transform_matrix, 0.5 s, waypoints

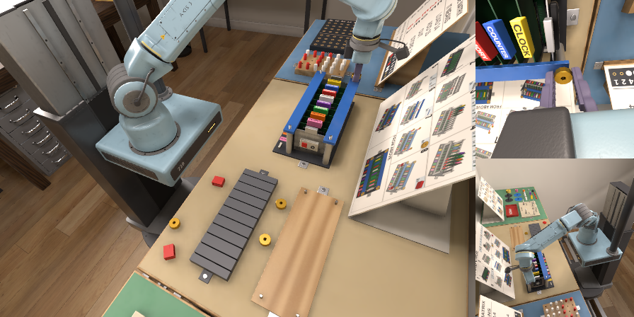R 580 329 111, 1 0 -100, -13 99 0, 24. Base. Camera 632 -383 567, -37 53 -76, 88 46 -11
matrix: -0.992 -0.129 0.013 0.580 -0.129 0.992 -0.003 0.329 -0.013 -0.005 -1.000 0.111; gripper: 0.024
base: 0.000 0.000 0.000

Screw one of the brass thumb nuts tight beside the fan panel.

matrix: -0.928 -0.374 0.008 0.584 -0.374 0.928 -0.004 0.327 -0.006 -0.007 -1.000 0.113; gripper: 0.039
